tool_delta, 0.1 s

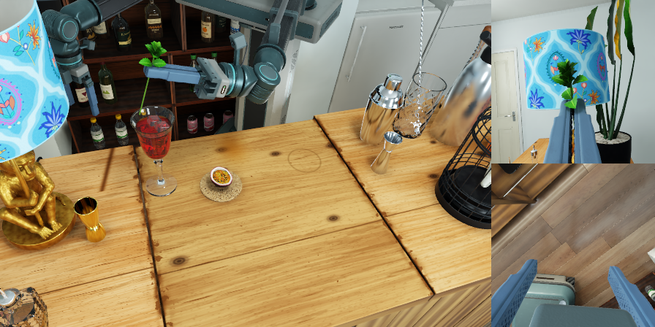R -416 695 874, 0 100 0, -89 0 46, 80. L -139 379 588, -86 -32 -40, -42 0 91, 2. Camera 1688, 5 72 70, 100 -7 0

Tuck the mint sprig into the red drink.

R500500500500500500500 L481500500500492501503
